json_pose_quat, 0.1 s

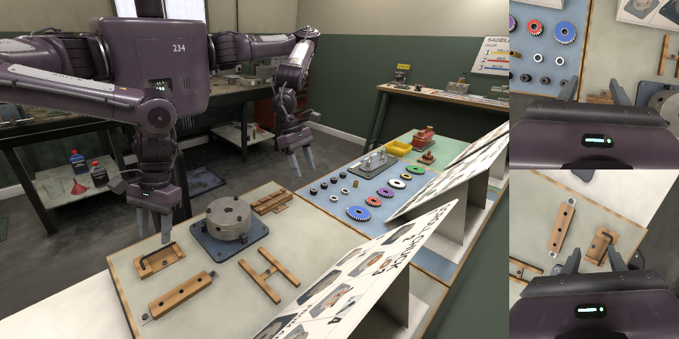R 397 -195 965, 13 -22 -97, -86 -51 0, 50. L 452 255 1003, 47 3 -88, 7 -100 0, 60. Base. Camera 859 -283 1375, -67 55 -49, 63 77 1
{"right": {"position": [0.397, -0.195, 0.965], "rotation": [0.064, 0.860, -0.493, 0.115], "gripper": 0.050}, "left": {"position": [0.452, 0.255, 1.003], "rotation": [0.010, -0.970, -0.033, -0.241], "gripper": 0.060}, "base": [0.000, 0.000, 0.000]}

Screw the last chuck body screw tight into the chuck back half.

{"done": true}
